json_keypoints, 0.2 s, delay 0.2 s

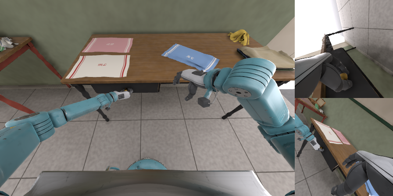R 443 -148 950, 14 7 -99, 90 40 16, 72, tips 15 3 124, 21 91 126, 4 90 125. L 646 156 697, 88 0 -47, 0 100 0, 19, tips 15 -25 125, 21 -56 126, 4 -63 125. Base. Head 0 55. Camera 169 0 1279, 57 0 -82, 0 -100 0
{"right": {"points": [425.3, -157.0, 1068.6, 401.2, -167.0, 942.7, 484.1, -129.9, 957.6], "thumb": [14.8, 3.3, 124.3], "index": [21.2, 90.7, 125.6], "middle": [3.8, 90.0, 125.0]}, "left": {"points": [539.8, 156.1, 753.5, 645.8, 175.5, 697.2, 645.7, 136.1, 697.2], "thumb": [14.8, -24.9, 124.7], "index": [21.4, -56.1, 125.6], "middle": [4.5, -62.6, 125.3]}, "base": [0.0, 0.0, 0.000], "head": [-0.001, 0.960]}

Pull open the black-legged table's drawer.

{"right": {"points": [425.8, -157.0, 1068.2, 401.8, -167.0, 942.4, 484.4, -130.0, 957.2], "thumb": [15.2, 2.6, 124.9], "index": [21.2, 90.5, 125.7], "middle": [3.8, 90.1, 124.9]}, "left": {"points": [543.2, 157.9, 754.0, 649.1, 176.1, 697.8, 649.3, 140.9, 697.8], "thumb": [14.6, -24.9, 124.5], "index": [21.1, -55.3, 125.9], "middle": [4.6, -55.3, 125.3]}, "base": [-0.1, 0.0, 0.000]}
